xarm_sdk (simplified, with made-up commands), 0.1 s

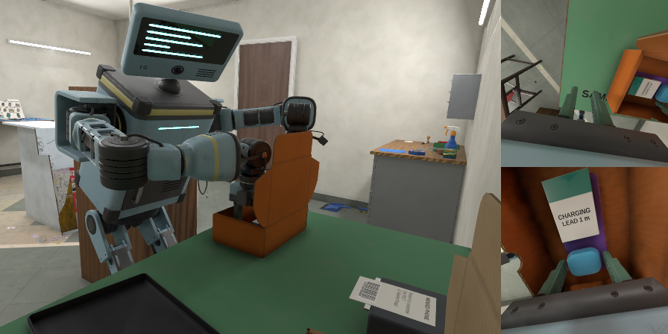R 501 -56 27, 0 0 -100, 100 3 0, 66. L 490 198 122, 0 0 -100, 2 -100 0, 26. Base. Camera 962 -710 358, -57 80 -20, 81 59 4
right.set_servo_cartesian([501.5, -55.9, 27.5, -179.8, -0.3, 91.6])
right.set_gripper_position(512)
left.set_servo_cartesian([490.0, 197.8, 122.1, 179.9, 0.1, 1.1])
left.set_gripper_position(204)
base.move(0.0, 0.0, 0.0)

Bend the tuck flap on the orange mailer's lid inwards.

right.set_servo_cartesian([501.5, -55.9, 48.5, -179.7, -0.3, 91.6])
left.set_servo_cartesian([490.0, 198.1, 121.9, 179.9, 0.1, 1.1])
